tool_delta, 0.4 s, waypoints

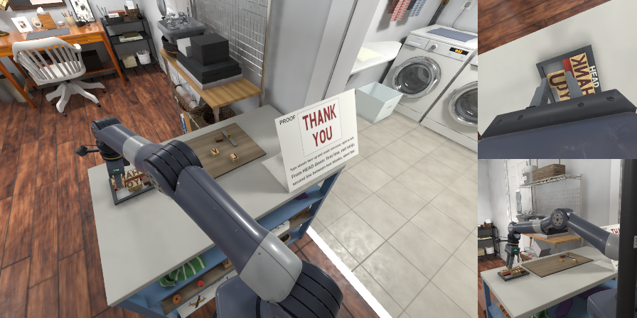R -446 609 457, -23 97 -13, -50 0 87, 35. Base. Head -12 47. Camera 687, 0 73 68, 100 0 0

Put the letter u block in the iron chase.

R500499511501500496465 B500500500 E501500
